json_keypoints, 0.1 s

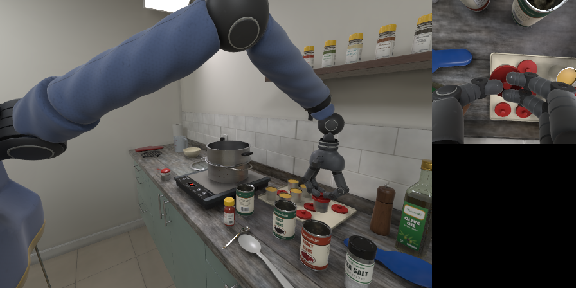R -132 -1082 120, 0 0 -100, 98 17 0, 1, tips 0 -13 157, 15 13 160, -15 8 159. Base. Camera -575 -478 468, 90 -38 -22, -40 -92 -3
{"arm": {"points": [-132.7, -1082.3, 240.3, -142.4, -1084.0, 120.3, -121.9, -1080.4, 120.4], "thumb": [0.0, -12.9, 157.3], "index": [15.2, 12.6, 159.7], "middle": [-15.2, 8.4, 158.9]}, "base": [0.0, 0.0, 0.000]}

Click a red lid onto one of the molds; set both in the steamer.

{"arm": {"points": [-129.9, -1078.2, 240.5, -139.0, -1079.7, 120.4, -119.4, -1076.0, 120.5], "thumb": [0.0, -10.3, 156.1], "index": [15.2, 8.9, 158.8], "middle": [-15.2, 7.6, 158.4]}, "base": [-0.1, -0.1, 0.000]}
